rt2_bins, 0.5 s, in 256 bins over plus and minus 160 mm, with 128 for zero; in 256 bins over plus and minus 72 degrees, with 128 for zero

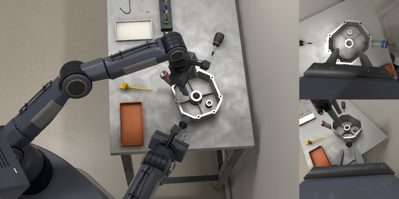R 460 -187 936, 68 20 -71, 28 -96 0, 33. L 631 -98 914, 9 -29 -95, -96 -28 0, 63. Camera 44 -463 2459, 27 26 -93, 67 -74 -1

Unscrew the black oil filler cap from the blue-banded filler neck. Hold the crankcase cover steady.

0 147 133 110 129 127 128 187 131 120 100 128 128 128 134
